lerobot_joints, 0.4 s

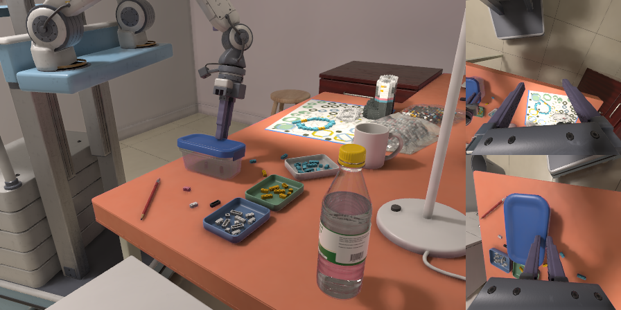R joints -16 50 99 -26 45 51, 698 -145 830, -9 -35 -93, 24 90 -36, 12. L joints 11 -2 124 0 58 -11, 564 240 1062, 0 0 -100, 0 100 0, 80. Torso joints 701. Camera 1021 -972 1173, -31 86 -41, 95 32 -4
{"right_j1.pos": -15.8, "right_j2.pos": 49.6, "right_j3.pos": 98.7, "right_j4.pos": -25.7, "right_j5.pos": 45.5, "right_j6.pos": 51.1, "right_grip.pos": 15, "left_j1.pos": 11.0, "left_j2.pos": -2.1, "left_j3.pos": 124.3, "left_j4.pos": 0.0, "left_j5.pos": 57.8, "left_j6.pos": -11.0, "left_grip.pos": 100, "t1.pos": 700.6}

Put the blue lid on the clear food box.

{"right_j1.pos": -12.2, "right_j2.pos": 46.8, "right_j3.pos": 103.0, "right_j4.pos": -20.6, "right_j5.pos": 38.2, "right_j6.pos": 44.5, "right_grip.pos": 12, "left_j1.pos": 11.0, "left_j2.pos": -2.1, "left_j3.pos": 124.3, "left_j4.pos": 0.0, "left_j5.pos": 57.8, "left_j6.pos": -11.0, "left_grip.pos": 100, "t1.pos": 700.6}
